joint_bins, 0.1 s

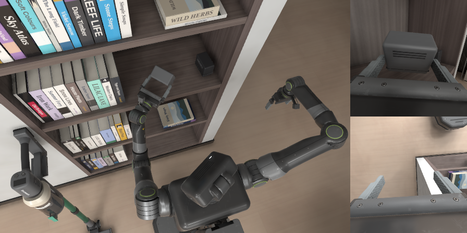R joints -9 114 95 113 -79 2, 398 -564 1078, 0 0 -100, 0 100 0, 110. L joints 39 2 109 -131 55 -25, 637 26 1195, 67 -73 14, -73 -68 -5, 104. Torso joints 697. Camera -32 215 2300, 39 -17 -91, -30 -95 5

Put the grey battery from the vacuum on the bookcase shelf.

129 127 128 127 127 128 255 143 127 109 111 137 139 213 128
